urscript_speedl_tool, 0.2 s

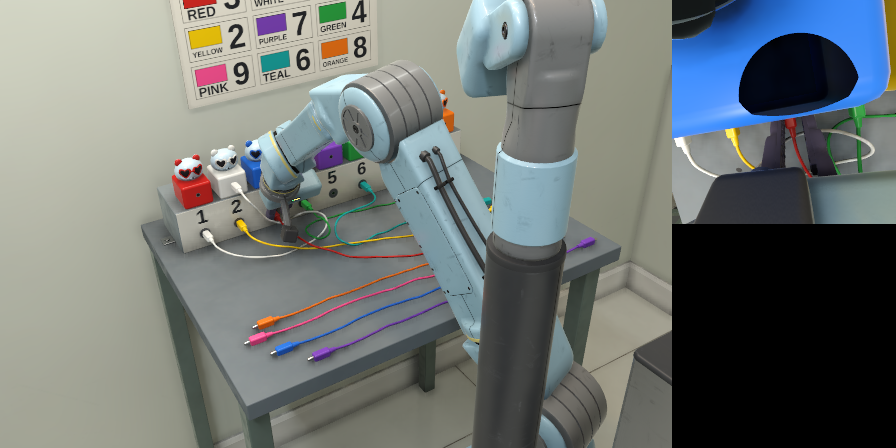R -150 625 1066, -24 85 46, 88 -1 47, 18. Base. Camera 666, -3 52 85, 100 5 0

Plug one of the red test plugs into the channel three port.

speedl(in_tool([-0.002, 0.028, -0.095, -0.09, 0.00, 0.15]), a=5)
rq_move(191)
set_base([0.000, 0.000, 0.00])
